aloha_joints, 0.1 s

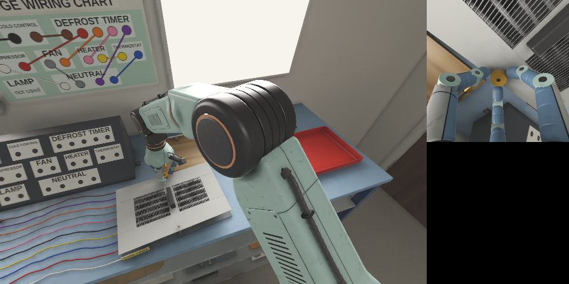R joints -24 32 81 -4 57 -82, 507 227 73, 1 1 -100, -29 96 1, 30, tips 0 -23 147, 20 12 147, -20 12 147. Torso joints 210. Base. Camera 55 185 633, 69 -22 -69, -30 -95 0
[-0.411, 0.559, 1.418, -0.077, 0.994, -1.423, 0.21, 0.000, -0.023, 0.147, 0.020, 0.012, 0.147, -0.020, 0.012, 0.147, 0.210, 0.000, 0.000, 0.000]

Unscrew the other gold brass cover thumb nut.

[-0.411, 0.560, 1.417, -0.079, 0.995, -0.933, 0.22, 0.000, -0.024, 0.147, 0.020, 0.012, 0.147, -0.020, 0.012, 0.147, 0.210, 0.000, 0.000, 0.000]
